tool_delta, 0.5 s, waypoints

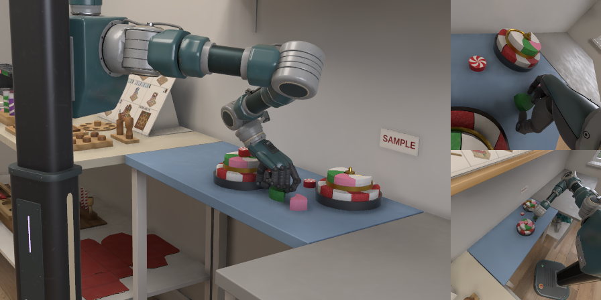R 143 493 1535, 2 100 4, 84 0 -54, 26, tips 16 18 107, 17 75 108, 6 43 74, -10 40 66, -22 39 60. Base. Camera 1307, 1 24 97, 100 -3 0

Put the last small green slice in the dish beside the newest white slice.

R500500504500500500492t500503500i501492500m500500500r500500500l500500500 B500500500
